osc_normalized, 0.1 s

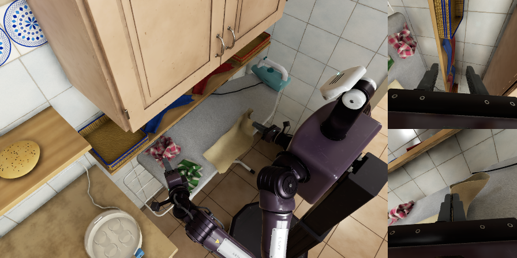R 394 -137 1002, 99 9 -9, 5 -93 -37, 3. L 399 420 1243, 91 -33 -26, 25 -9 97, 51. Base. Camera -28 653 2140, 44 -38 -81, -67 -74 -2

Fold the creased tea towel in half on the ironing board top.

[-0.003, 0.035, 0.026, -0.064, -0.008, 0.006, 1.00, -0.001, 0.002, 0.000, 0.000, 0.000, 0.000, 0.08, 0.000, 0.000, 0.000]
